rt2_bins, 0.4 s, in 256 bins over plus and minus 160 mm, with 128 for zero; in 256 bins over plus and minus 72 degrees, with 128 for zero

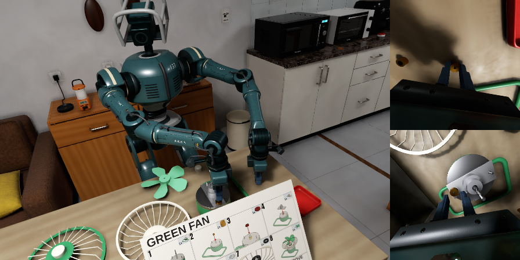R 625 -103 121, 0 0 -100, -87 50 0, 28. L 590 134 18, 0 0 -100, 76 -64 0, 22. Base. Camera 1121 -482 759, -72 45 -52, 57 81 -9

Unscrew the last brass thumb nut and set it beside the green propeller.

0 130 127 106 128 127 130 190 128 127 128 128 129 128 170 128 128 128
